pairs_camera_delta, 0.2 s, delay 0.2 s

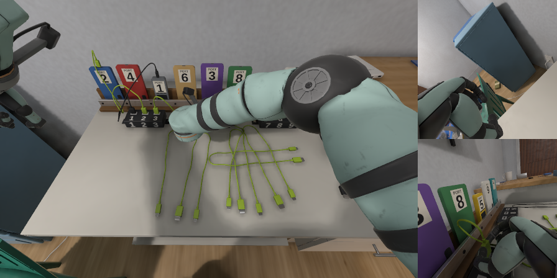R 49 -104 583, 4 -29 96, 100 -3 -5, 4, tips 17 28 90, 15 52 92, 6 38 53. L -325 -19 301, 1 64 77, 100 0 -1, 15, tips 14 -20 90, 14 -59 92, 5 -37 62. Base. Head 0 33. Camera 434, 0 -64 -77

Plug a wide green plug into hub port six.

R: position x=+0 y=+4 z=+7 rotation rx=-0.2 ry=-0.1 rz=+0.1 grip=-4 thumb thumb_x=+0 thumb_y=+17 thumb_z=-10 index index_x=+2 index_y=-16 index_z=-10 middle middle_x=+0 middle_y=+0 middle_z=+0 | L: position x=+0 y=-1 z=+1 rotation rx=-0.1 ry=+0.0 rz=+0.0 thumb thumb_x=+0 thumb_y=+0 thumb_z=+0 index index_x=+1 index_y=-1 index_z=+0 middle middle_x=+0 middle_y=+0 middle_z=+0 | base forward=+0 left=+0 turn_left=+0.0
